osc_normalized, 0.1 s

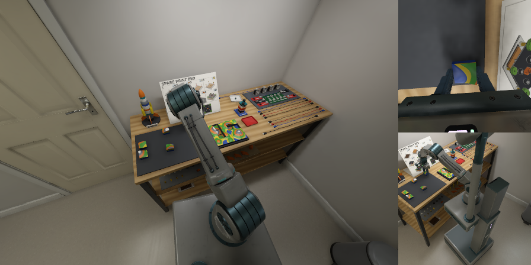R 673 85 39, 0 -1 -100, 99 15 0, 44. Base. Camera 0 136 714, 64 -13 -75, -19 -98 0

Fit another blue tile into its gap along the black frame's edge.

[-0.020, -0.083, 0.039, 0.001, 0.004, 0.105, 0.38, 0.000, 0.000, 0.000]
